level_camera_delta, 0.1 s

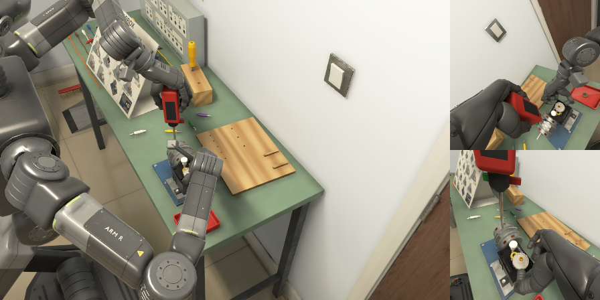R -76 896 770, -41 89 19, 41 0 91, 30, tips 16 16 107, 16 78 107, 6 44 74, -10 41 64, -21 40 58. L -124 695 819, 2 100 -1, -100 2 -10, 35, tips 6 -20 123, 22 -69 125, 5 -71 126, -13 -71 122, -27 -67 109. Base. Camera 992, 2 72 69, 100 -3 0

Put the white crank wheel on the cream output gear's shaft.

R500495500507500516501t500499500i500500500m500500500r500499501l500500500 L500499500500500500485t509461487i499521493m500512496r501505499l500500500 B500500500
